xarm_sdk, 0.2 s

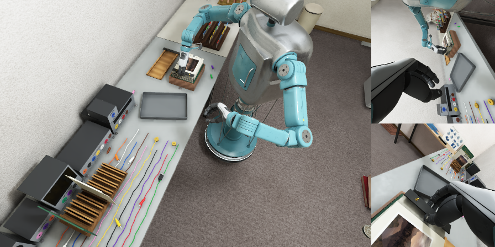R 421 -204 119, -2 -3 -100, 62 79 -4, 18, tips 14 29 125, 24 61 125, 6 61 125. L 464 290 303, 61 -32 -73, 25 95 -21, 14, tips 15 -32 124, 24 -62 125, 6 -62 126. Base. Camera 778 797 1110, -21 -51 -83, -95 30 5
right.set_servo_cartesian([420.5, -203.8, 119.0, -177.8, 0.1, 141.9])
right.set_gripper_position(155)
right.move_thumb(14.3, 28.6, 124.7)
right.move_index(23.8, 61.3, 124.7)
right.move_middle(5.9, 60.8, 124.8)
left.set_servo_cartesian([464.2, 289.8, 303.2, -164.0, 40.9, 176.0])
left.set_gripper_position(128)
left.move_thumb(15.4, -32.2, 124.3)
left.move_index(23.7, -61.5, 125.1)
left.move_middle(6.5, -61.7, 125.5)
base.move(0.0, 0.0, 0.0)

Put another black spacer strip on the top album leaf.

right.set_servo_cartesian([419.8, -204.5, 115.0, -177.8, 0.1, 141.4])
right.set_gripper_position(23)
right.move_thumb(16.1, 39.4, 121.5)
right.move_index(22.8, 59.3, 123.7)
right.move_middle(5.9, 57.8, 123.8)
left.set_servo_cartesian([464.4, 290.0, 303.1, -164.0, 40.8, 176.0])
left.move_thumb(15.5, -31.8, 124.4)
left.move_index(23.7, -61.0, 125.1)
left.move_middle(6.5, -61.1, 124.8)
base.move(0.1, 0.1, 0.0)
